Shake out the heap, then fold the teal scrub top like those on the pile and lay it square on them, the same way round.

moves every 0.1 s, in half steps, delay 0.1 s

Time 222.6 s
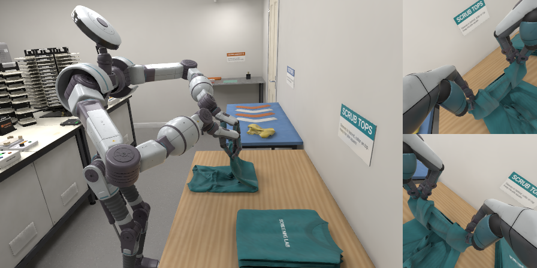C520 R529641550515599502599485508000t521547653i530564655m504557653e424601454 L535641599513599495406514531000t521454653i530436655m504442653e472553716

hold
hold
hold
hold
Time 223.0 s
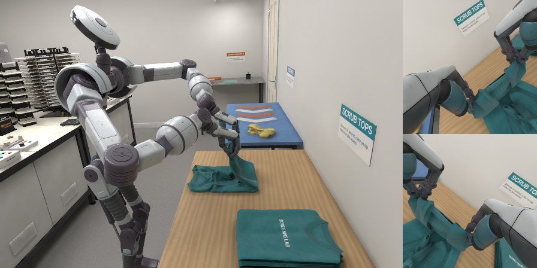C520 R528640550515599502599485508000t521547653i530564655m504557653e424601454 L534640599513599495406514531000t521454653i530436655m504442653e472553716

hold
hold
hold
hold
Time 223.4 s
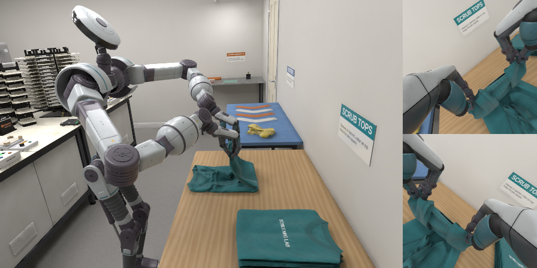C520 R528640550515599502599485508000t521547653i530564655m504557653e424601454 L534640599513599495406514531000t521454653i530436655m504442653e472553716

hold
hold
hold
hold
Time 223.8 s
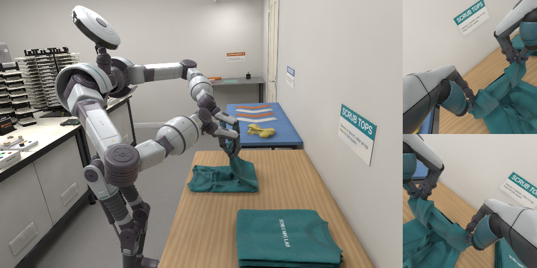C520 R529640550515599502599485508000t521547653i530564655m504557653e424601454 L534640599513599495406514531000t521454653i530436655m504442653e472553716

hold
R488506501 L488506501
R472514502 L474512504
R454522505 L453520509500500498500
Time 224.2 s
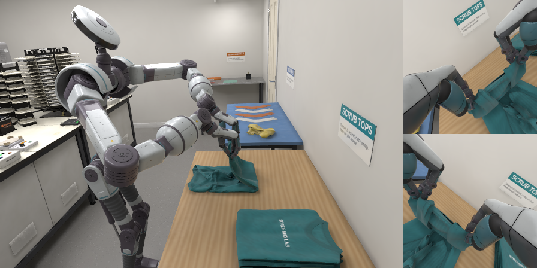C520 R527641550515599502599485508000t521547653i530564655m504557653e423601454 L533641599513599495406514531000t521454653i530436655m504442653e472553717

R441524506500498498500 L441524510e485522519
R435528506498498498500 L435528512498500498500e485524519
R433528506 L435528510498500498500e485524517
R435530508500500498500 L435530510500500498500e485526517
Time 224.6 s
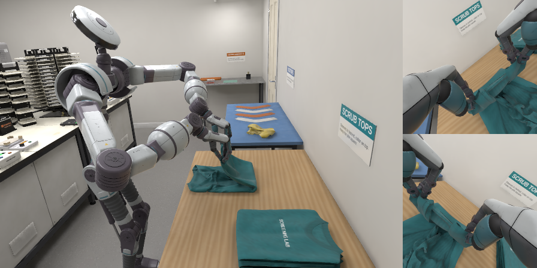C520 R516646551516599502598484509000t521547653i530564655m504557653e417603451 L521646601515599495406516531000t521454653i530436655m504442653e469558720

R437528506500500498500 L437528510500500498500e485526515
R437534506 L439532510500500498500e485528513
R439538506500498500500 L441538510498500498500e485532511
R444542504498498498500 L445540508
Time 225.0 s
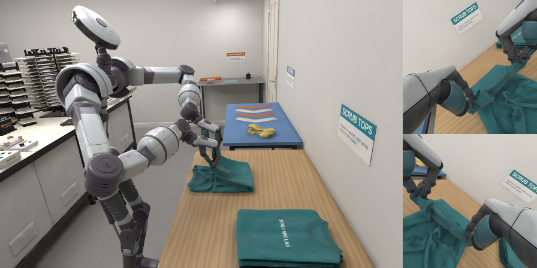C520 R503652552517598502598483509000t521547653i530564655m504557653e409606449 L509652603517598495407517531000t521454653i530436655m504442653e466563723

R446546505 L447546507500500498500
R448550505500500498500 L447550507500500498500
R450546503e460514493 L449548507498498496500e488540501
R450550503500500498500e462514494 L449550507
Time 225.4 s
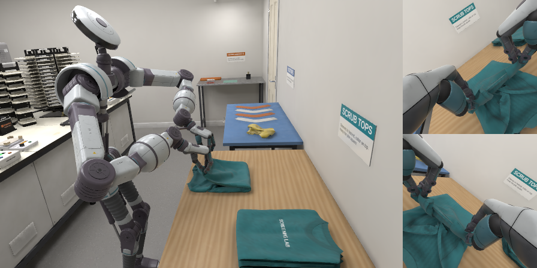C520 R492661553519598502598481510000t521547653i530564655m504557653e401610447 L498661605518598494407519531000t521454653i530436655m504442653e463571725

R452550505500500496500e464514498 L452550505
R454556505e466520500 L454556505
R460554505e470518502 L460552505
R468548504 L468548506
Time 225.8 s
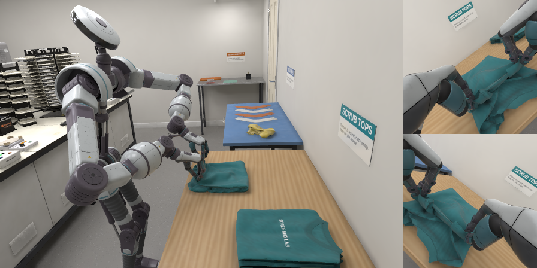C520 R483672554521598502597479510000t521547653i530564655m504557653e393613446 L488672606520598493407521530000t521454653i530435655m504442653e461579724

R478532503 L478532503
R486518501 L488520501
hold
hold
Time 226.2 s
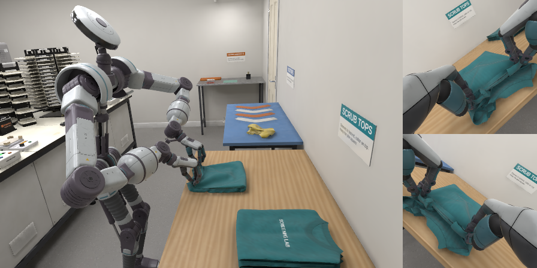C520 R478678554521598502597479510000t521547653i530564655m504557653e389615447 L484678606520598493407521530000t521454653i530435655m504442653e459585724

hold
R500502500
hold
R500500500
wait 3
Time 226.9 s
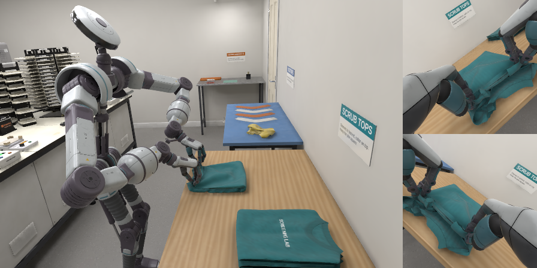C520 R479678554521598502597479510000t521547653i530564655m504557653e389615447 L484678606519598494407520530000t521454653i530435655m504442653e459585724

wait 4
R498500500t504532486i499476489m502494496 L496500502t504467486i499524489m502506496
R496498500t502513495i500494497m501507500 L494498502500500498500t502488494i500504497m501492500
R494498500t500487500i500517499m501526502 L494498502t500515500i500480500m501473502
R494498500500500498500t500476501i501525500m501531502 L494498502t500527501i500473501m499465503
R494498500t500473501i500525499m501526501 L494498502t500531501i500473499m502470500
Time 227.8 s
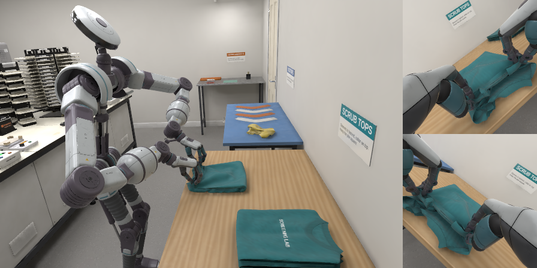C520 R478678554521598502597479510006t521545652i530571655m505572654e389615447 L483678606520598494407521530010t522457652i530428655m505426654e459585724

Rt500483501i500517500m501515500 L494498502t500518501i500483499m501485500
R496498500t500495500i500506499m501506500 L494498502498500498500t500505500i500493499
R494498500i500501500m500502500 L494498502t500499500
R494498500 L494498504m500501500
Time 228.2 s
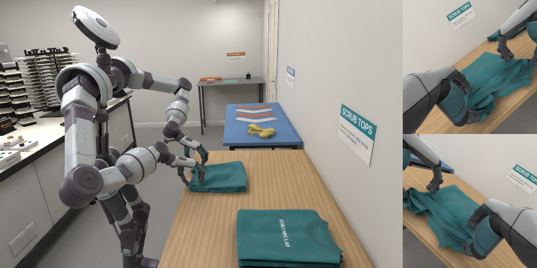C520 R477677554522598502597478510049t521523653i530592654m506592654e388615446 L482677607521597493407522530056t521481654i530405655m506404655e458585725

R494498500500500498500t500501500 L494498502
R494500500 L494500502
R494500500 L494500502
R496498500 L494498502500500498500
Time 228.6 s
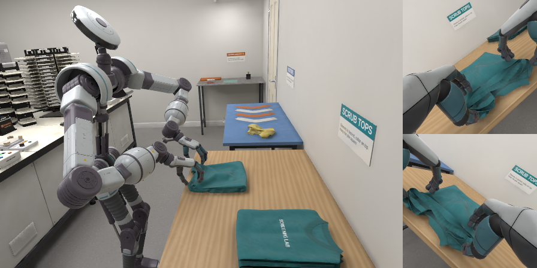C520 R476677554523597502597477510048t521524653i530592655m506592654e387615446 L481677607521597493407522530055t522480653i530404655m506405655e457586725

R496498500 L494498502
R494500500500500498500 L494498502e502498498
R494500500 L494498502e502496500
R496498500 L494498500e500498500
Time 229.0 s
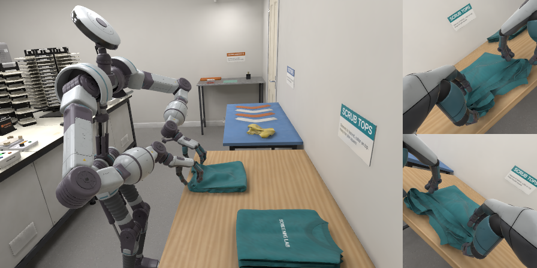C520 R475677554523597502597477510047t521524653i530592655m506592654e386615446 L480677607522597493408523530055t522480653i530404655m506405655e457586726

L492500501e498502502
R500496502 L494498502500500498500e498502502
L494500502e498502502
R502496500500500498500 Le498500502
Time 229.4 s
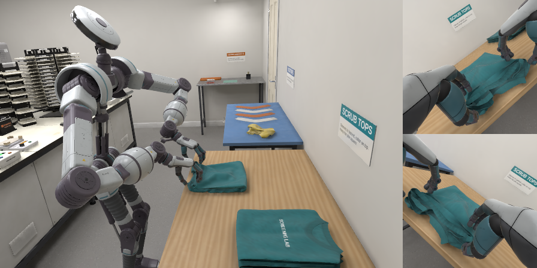C520 R474676554523597502597477510047t521524653i530592655m506592654e386615446 L478676608523597493408524530055t522480653i530404655m506405655e457586726

hold
hold
hold
R498514502t500502500i500498500m500499500 L500512500t500498500i500502500m500502500
R498528504t500504500 L496524500t500497500m500501500
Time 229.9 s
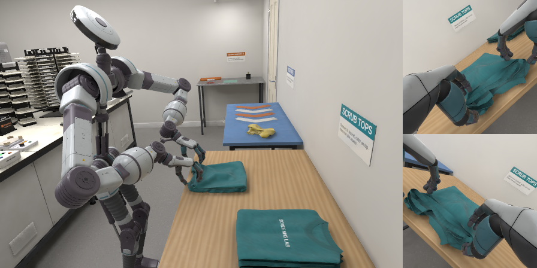C520 R475676554524597502597476510047t521524653i530592655m506592654e386615446 L478676608523597493408524530055t522480653i530404655m506405655e457586726

R496536502t500501500 L496532500t500491499i500506499m500503499
R500530500m500499500 L498528500t500499500i500502500m500501500e500512494
R500526498 L500526500i501500500e502508494
R500520500 L500520500i500498500e502508496
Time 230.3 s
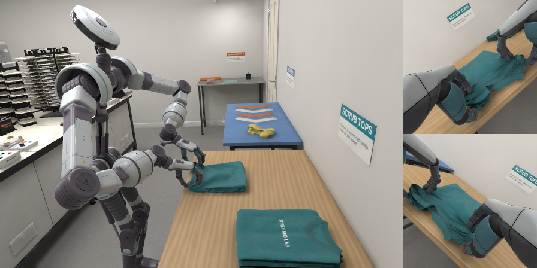C520 R474682554524597502597476510044t522526653i530590655m506591654e384617447 L478682608523597493408524530046t522474653i530409654m506407654e456589725

R500512500 L500514500i500499500e500506498
Le500502500
hold
hold
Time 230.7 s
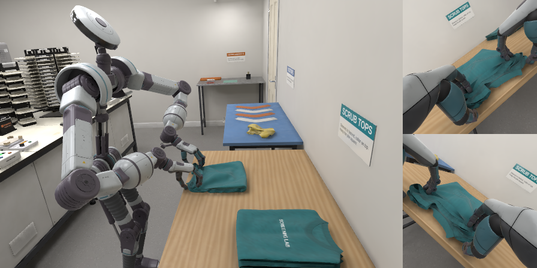C520 R474684554524597502597476510044t521526653i530590655m506591654e384618447 L478684608523597493408524530050t521477653i530407655m506407655e456590724

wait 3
Ri500501500
hold
hold
Rt501499500
hold
Rt501500500i500499500 Lt500499500i500501500m500501500
R502504500t501504500i500495500m500496500 L502500500t500495500i500505500m500505500
Rm500495500 L504502498
R504504500t500504500i500495500 Lt500495500i500505500m500505500
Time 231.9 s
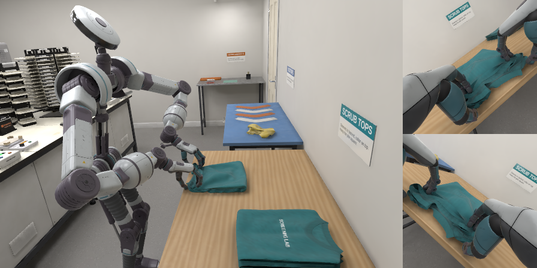C520 R474684554524597502597476510041t521527653i530589655m506589654e384618447 L478684608523597493408524530045t522475653i530409655m506409655e456590724

R506504500t500503500i500495500m500495500 L504502498t500496500i500505500m500505500
R506504500t500503500i500495500m500495500 L504502498t500496500i500505500m500505500
R506504498t500503500i500494500 L504502498t500496500i500505500m500505500
R506506498t500503500i500494500m500495500 L504502498t500496500i500505500m500506500
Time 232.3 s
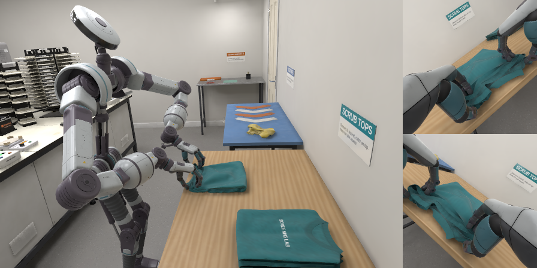C520 R475684554524597502597476510032t521531653i530583655m506583654e385618448 L479685607523597493408524530034t522470653i530415655m506415655e457590724

Rt500503500i500494500m500495500 L504502498t500496500i500505500m500506500
R504506500t500503500i500494500m500495500 L504504498t500496500i500505500m500506500
R506506500t500504500i500494500m500495500 L504504498t500496500i500505500m500506500
R506506500i500494499m500495500 Lt500495500i500505500m500506500
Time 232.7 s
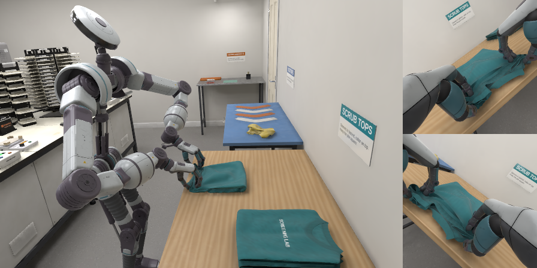C520 R476685555524597502597476510023t521533653i530576655m506578654e385618448 L479685607523597493408524530024t522466653i530421655m506422655e457591723

R506506498t500504500i500493499m500495500 L504502498t499495500i500506500m500506500
R506506498t500504501i500494500m500495500 L504502498t499495500i500506500m500506500
R506508498t500504500i500495500m500494500 L504502498t500495500i500506500m500506500
Rt500505500i500494500m500494500e508500501 L504504500t500494500i500506500m500507499
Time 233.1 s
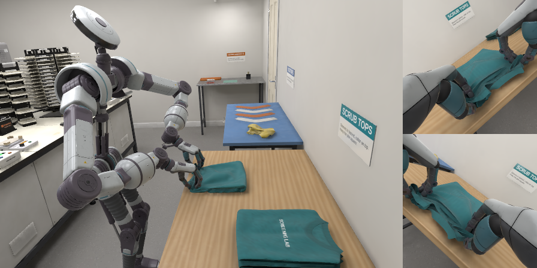C520 R477685555524597502597476510014t521537653i530570655m506573655e385618448 L480685607523597493408524530013t521461654i530427655m506428655e457591723

R504508498t500506500i500493500m500494500 L506504500t500494500i500507500m500507499
R504508498i500493499m500498499 L506504500t500493499i500507499m500508498
Rt500506500i500493499 L506504498t500497499i500508499m500502499
Rt500506498m500496498 Lt500493498i500505498m501504498
